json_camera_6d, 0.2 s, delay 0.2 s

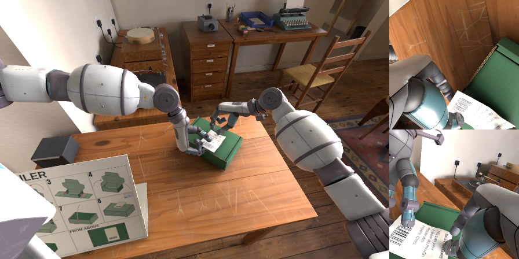R 97 -4 756, -39 71 58, -76 -61 24, 2, tips 25 42 153, 24 75 155, 9 55 93. L 45 58 686, 84 25 49, 33 -94 -7, 9, tips 22 -39 153, 23 -81 154, 9 -54 88. Base. Head 29 48. Camera 1437, 0 -66 -75
{"right": {"position": [0.097, -0.004, 0.756], "rotation": [-0.524, 0.351, -0.776, -0.758, -0.608, 0.236], "gripper": 0.002, "thumb": [0.025, 0.042, 0.153], "index": [0.024, 0.075, 0.155], "middle": [0.009, 0.055, 0.093]}, "left": {"position": [0.045, 0.058, 0.686], "rotation": [-0.443, -0.221, 0.869, 0.325, -0.943, -0.074], "gripper": 0.009, "thumb": [0.022, -0.039, 0.153], "index": [0.023, -0.081, 0.154], "middle": [0.009, -0.054, 0.088]}, "base": [0.000, 0.000, 0.000], "head": [0.498, 0.846]}

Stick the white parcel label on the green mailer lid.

{"right": {"position": [0.098, 0.005, 0.766], "rotation": [-0.522, 0.354, -0.776, -0.759, -0.608, 0.233], "gripper": 0.020, "thumb": [0.009, 0.024, 0.154], "index": [0.024, 0.075, 0.155], "middle": [0.009, 0.055, 0.093]}, "left": {"position": [0.038, 0.063, 0.679], "rotation": [-0.444, -0.218, 0.869, 0.327, -0.943, -0.069], "gripper": 0.007, "thumb": [0.021, -0.038, 0.153], "index": [0.023, -0.079, 0.155], "middle": [0.009, -0.054, 0.092]}, "base": [0.000, 0.000, 0.000], "head": [0.496, 0.844]}
